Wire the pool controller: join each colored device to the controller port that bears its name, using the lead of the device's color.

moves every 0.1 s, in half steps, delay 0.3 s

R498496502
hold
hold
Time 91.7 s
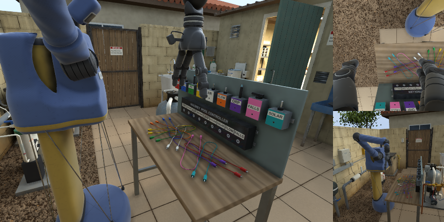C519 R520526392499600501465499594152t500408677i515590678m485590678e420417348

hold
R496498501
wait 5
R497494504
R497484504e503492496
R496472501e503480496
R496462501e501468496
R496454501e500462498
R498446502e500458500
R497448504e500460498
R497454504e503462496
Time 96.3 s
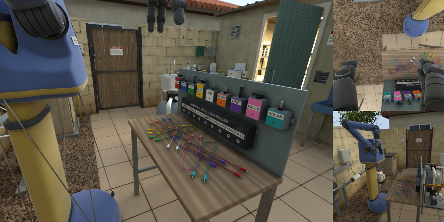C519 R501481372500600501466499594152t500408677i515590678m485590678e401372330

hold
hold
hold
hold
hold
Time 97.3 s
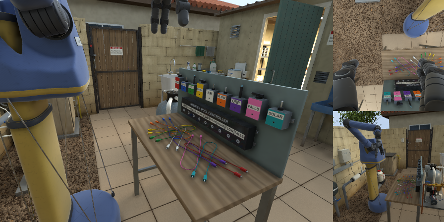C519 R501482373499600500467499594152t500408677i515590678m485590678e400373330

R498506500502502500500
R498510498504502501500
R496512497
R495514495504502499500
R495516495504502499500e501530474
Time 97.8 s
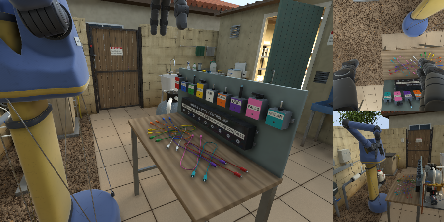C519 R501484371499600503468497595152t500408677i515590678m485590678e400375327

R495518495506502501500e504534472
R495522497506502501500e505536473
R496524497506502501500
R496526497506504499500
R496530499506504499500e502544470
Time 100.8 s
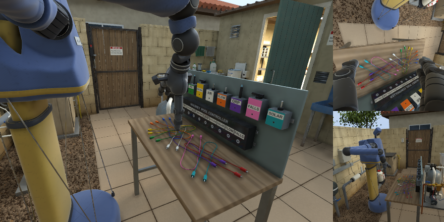C519 R505552410486587548470450582152t500408677i515590678m485590678e432464300

R500530584504490501500
R497528585504490501500e563542533
R495526587504490501500e562538537
R495522597504488499500e571536545
R493520596502486498500e572532549
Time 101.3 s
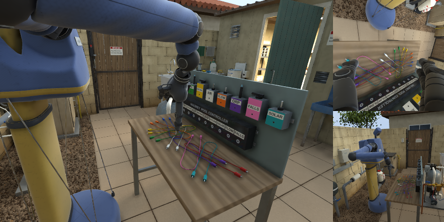C519 R505562432479584550464446576152t500408677i515590678m485590678e449479308

R493516586500488498500e566524548
R491514584500488498500e564522549
R488512583500486498500e561522551
R486512583498486498500e562518555
R486510581498486498500e562510557
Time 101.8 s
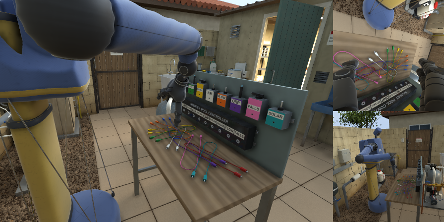C519 R504568456474583549455445570152t500408677i515590678m485590678e468487322

R486508579499486496500e562500559
R485506576497486495500e559498561
R482504572495486495500e557496562
R482504568495486495500e553494562
R483504564495486493500e551486561
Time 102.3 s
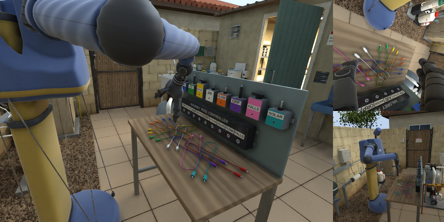C519 R500571479469585542443448564152t500408677i515590678m485590678e486490339

R482502562495486493500e549484563
R482502558493488493500e546482564
R483502554493488493500e544480566
R484502550493488493500e540476563
R485500546494488491500e537472560
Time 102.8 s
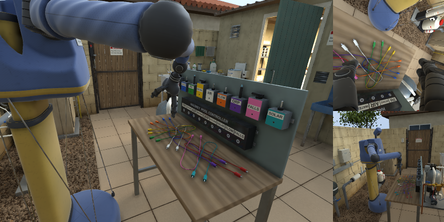C519 R496573494470589535434454559152t500408677i515590678m485590678e501486357

R485500544494488491500e535472562
R486500540494488491500e531470559
R489500536492488490500e530468563
R489500533492488490500e527466560
R490500529492488490500e525466560
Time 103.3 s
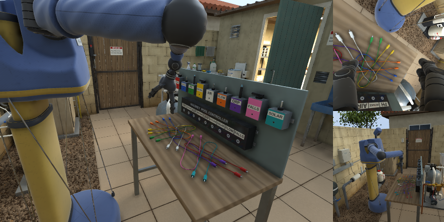C519 R493574505473593526424463553152t500408677i515590678m485590678e511478375

R493500525492490490500e520466555
R493500523494492491500
R494500521494492491500
R494500519492490490500e517460550
R496498518492492490500e514446552
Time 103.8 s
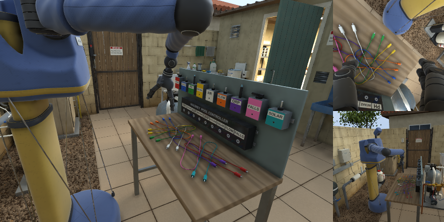C519 R491575512480596517416474548152t500408677i515590678m485590678e518470392

R499496516494492491500e507460546
R499498514494492491500e506472540
R500500510494494491500e504472540
R500496510494494491500e505468538
R500498508493494493500e505476536
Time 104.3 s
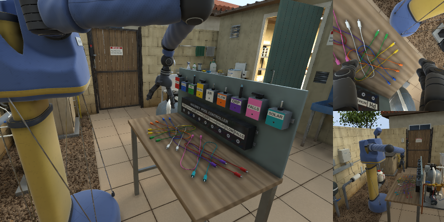C519 R492575516488599509410485541152t500408677i515590678m485590678e521460405

R500496508495494493500e502476531
R500498508495496493500e501476527
R501498504495496493500e499480524
R503494505495496493500
R501496504497496495500e500486520
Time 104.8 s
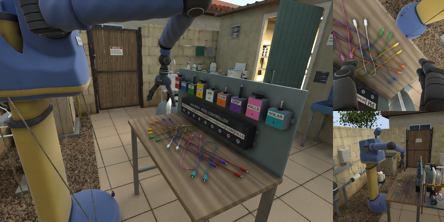C519 R492576518494600504408493538152t500408677i515590678m485590678e521452416

R499498504497498495500
R501496504497498495500
Re500492512
R500496502498498498500
hold
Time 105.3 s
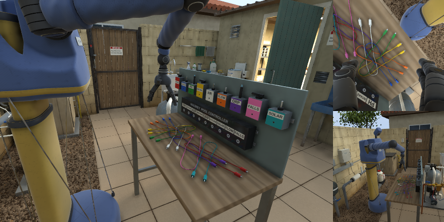C519 R494575519498600501406498535152t500408677i515590678m485590678e521448421

R498498502
hold
R498498502
hold
hold
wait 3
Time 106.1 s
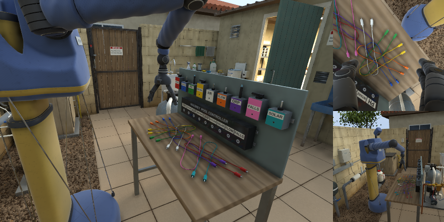C519 R494575519499600500406499534152t500408677i515590678m485590678e521446423

R494496501
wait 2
R496490501t500502500i500499500m500499500
R493482503t500510500i500490500m500490500
R490472508500496498500t500512500i500488500m500488500
R489468516500492500500t500511499i500489499m500489499
R492484531500490500500t500508499i500490499m500490499
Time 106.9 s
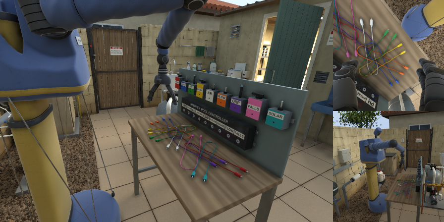C519 R494574519499600500406499534152t500410677i515589678m485589678e521445423

R498508542500488500500t500506500i500489500m500489500e503508535
R503524545502488500500t500506500i500488500m500488500e503516537
R506528542502490500500t500506500i500488500m500488500
R504528540502490500500t500507500i500488500m500488500
R505528538502490500500t500508500i500488500m500488500
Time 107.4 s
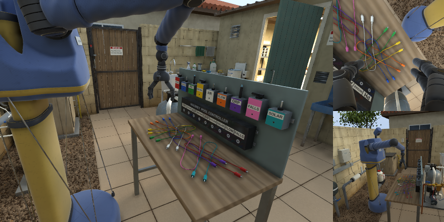C519 R493573527499600501403499526119t500426677i515568678m485568678e521444430

R504530540502492500500t500508500i500488500m500488500
R504530540502492500500t500509500i500488498m500488498
R504530542502492498500t500509500i500488492m500488492
R504530540502492498500t500510500i500488487m500488487
R504530540502492500500t500510500i500488485m500488485
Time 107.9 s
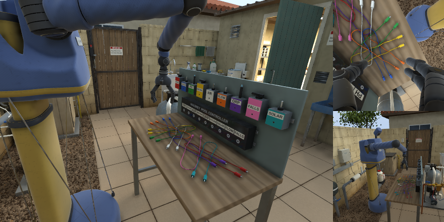C519 R495581537498600502401497517089t500438677i515550678m485550678e522451440

R506528540502492500500t500510498i500489490m500489490e496520538
R506530540500492500500t500512491i500489495m500489495
R504528542502490500500t500512485
R504528540502490500500t500511485i500495499m500495499
R505530538502492498500t500510490
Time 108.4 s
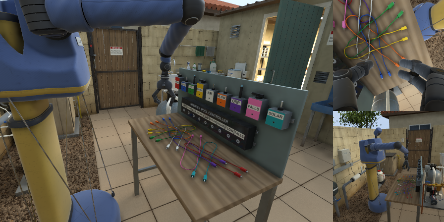C519 R497590548497600502400497509054t500454674i515530661m485530661e521456451

R504530540502492498500t500508496
R504530540502492500500t500507499
R506528540502492500500t500497503i500498499m500498499
R504528540502492500500t500503499i500493497m500493497
R504530540500492500500t500503499i500500501m500500501
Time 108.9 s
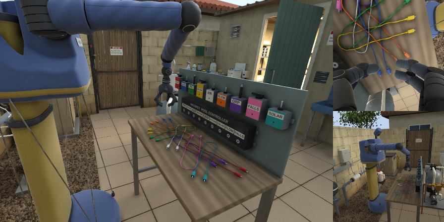C519 R498599559496600503400496501033t500470659i515526660m485526660e520463460

R504530540500492498500i500502501m500502501
R506530540502490498500e490518541
R507530538502490500500
R509532535502492500500
R512534533502494500500
